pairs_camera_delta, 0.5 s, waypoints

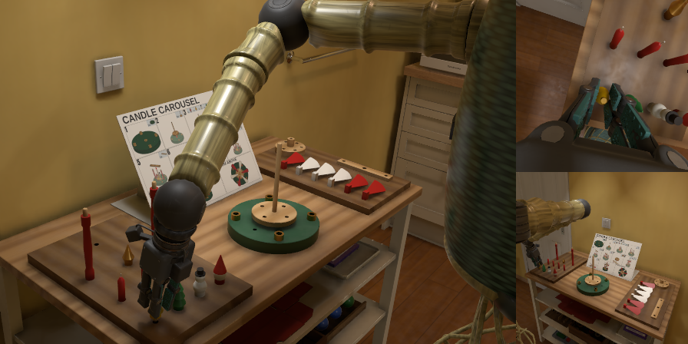R -191 239 1085, -26 80 54, 63 -28 72, 19. Base. Camera 752, 6 -91 -41

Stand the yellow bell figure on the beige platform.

position x=+43 y=-91 z=-2 rotation rx=+0.1 ry=+0.0 rz=-0.1 grip=-19 | base forward=+0 left=+0 turn_left=+0.0
